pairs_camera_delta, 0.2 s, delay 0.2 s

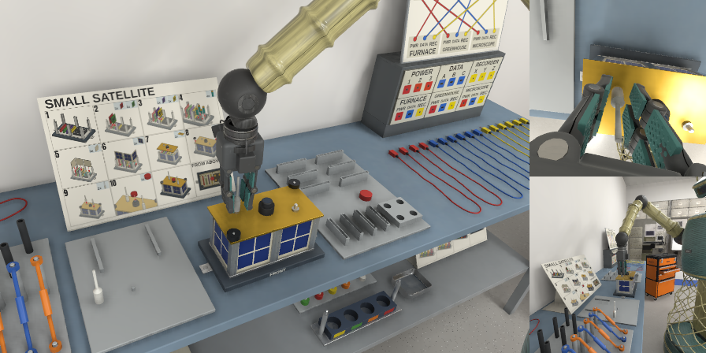R -56 43 902, -7 82 57, 94 -14 32, 26. Camera 1518, 9 -81 -57

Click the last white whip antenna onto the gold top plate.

position x=+2 y=-50 z=-37 rotation rx=+0.0 ry=-0.3 rz=+0.0
